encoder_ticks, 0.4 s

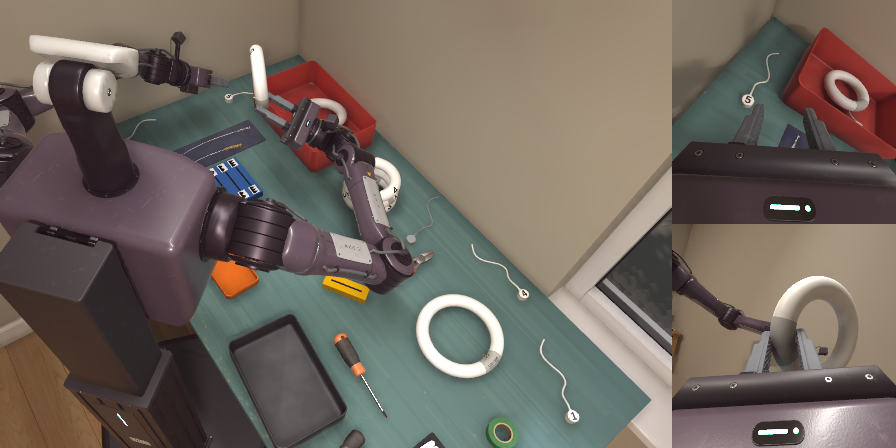R joints 29 48 -39 94 -18 66 -144, 500 -90 293, -3 90 43, 93 -13 35, 29. L joints 61 42 -65 82 -36 -13 -83, 706 116 135, 66 -47 -59, -32 -88 34, 48. Torso joints 694. Base. Camera -386 -398 1134, 58 7 -81, 23 -97 8
2379,2599,1606,3116,1843,2795,413,29,2737,2521,1313,2979,1641,1900,1106,48,694,0,0,2048

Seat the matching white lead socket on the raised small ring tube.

2379,2599,1606,3116,1844,2795,412,0,2798,2429,1225,2823,1615,1869,969,48,694,0,0,2048
